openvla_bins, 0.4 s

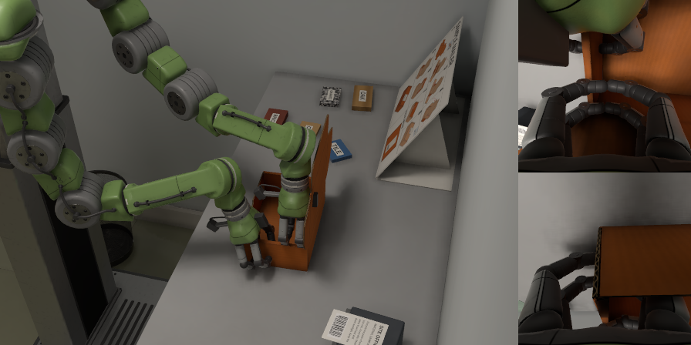R 13 200 1676, 38 75 53, 24 -64 73, 5, tips 19 -11 129, 18 10 128, -18 10 127, -18 -11 129. L 82 155 1641, 4 85 52, 24 -51 82, 0, tips 18 9 130, 18 -4 128, -18 -6 129, -18 7 130. Base. Camera 1253, -4 -76 -65

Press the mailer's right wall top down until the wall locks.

128 128 128 128 128 128 0 128 128 128 128 128 128 128 128 128 128 128 128 128 120 122 128 128 128 1 128 128 128 128 128 128 128 128 128 128 128 128 128 128 128
